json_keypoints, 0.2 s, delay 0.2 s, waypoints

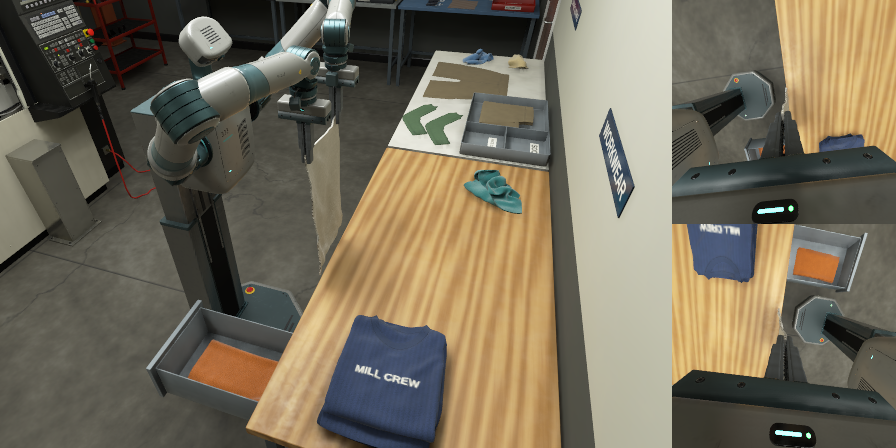R 429 -127 1313, -1 0 -100, -100 -1 1, 3. L 428 118 1313, -1 0 -100, 100 1 -1, 4. Base. Camera 857 -1095 1941, -26 73 -63, 95 32 -2
{"right": {"points": [430.3, -127.5, 1433.0, 440.7, -127.0, 1312.9, 417.5, -127.1, 1313.1]}, "left": {"points": [429.3, 117.8, 1433.0, 440.0, 117.9, 1312.9, 416.3, 117.8, 1313.1]}, "base": [0.0, 0.0, 0.000]}

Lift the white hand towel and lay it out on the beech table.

{"right": {"points": [421.8, -122.0, 1396.5, 422.0, -121.8, 1276.1, 402.1, -121.9, 1277.7]}, "left": {"points": [411.7, 123.9, 1397.0, 423.9, 124.3, 1277.0, 398.9, 124.3, 1277.1]}, "base": [-0.4, -0.1, 0.000]}
